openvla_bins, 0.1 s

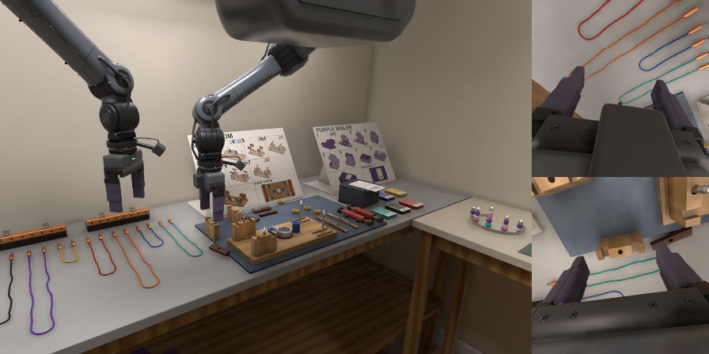R -157 98 974, -2 96 28, 51 25 -83, 91. L -347 57 846, -2 96 28, 16 -28 95, 94. Base. Camera 457, 2 -96 -28

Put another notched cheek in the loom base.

128 138 130 128 128 128 247 128 128 128 128 128 128 255 128 128 128
